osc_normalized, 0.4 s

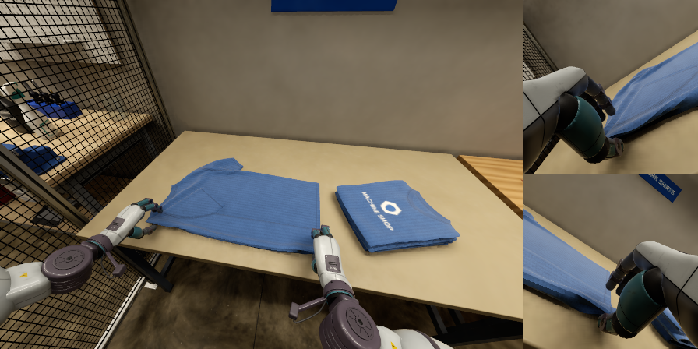R 511 -115 41, 57 0 -82, 82 1 57, 45, tips 21 25 153, 30 91 155, 6 91 154. L 517 477 38, 58 1 -82, -82 -1 -58, 44, tips 22 -27 153, 30 -91 155, 6 -91 155. Base. Head 10 42. Camera 218 14 601, 73 13 -67, 17 -98 0

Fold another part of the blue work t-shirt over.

[-0.013, 0.003, 0.006, 0.000, 0.000, 0.000, 0.25, 0.000, 0.000, 0.000, 0.000, 0.000, 0.000, 0.000, 0.000, 0.000, -0.008, -0.002, 0.007, 0.000, 0.000, 0.000, 0.26, 0.001, -0.005, -0.002, 0.000, 0.000, 0.000, 0.000, 0.000, 0.000, 0.000, 0.000, 0.000, 0.000, 0.000]
